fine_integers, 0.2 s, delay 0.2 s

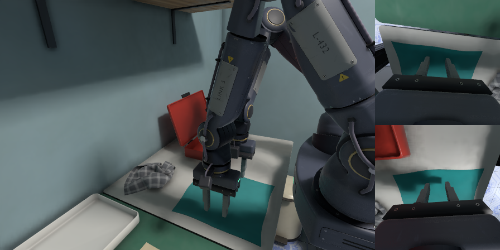R 356 30 39, 0 0 -100, -100 -2 0, 39. L 351 219 40, 0 -1 -100, 100 2 0, 40. Base. Camera 190 631 451, 47 -81 -36, -87 -49 -4
35628,2981,3897,22407,-21986,49,3871,35146,21935,3954,21932,22442,-65,3993,0,0,0

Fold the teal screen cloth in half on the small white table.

35495,2846,1183,22423,-22005,62,3871,35164,21919,1218,21958,22376,-45,3993,-1,-11,-4
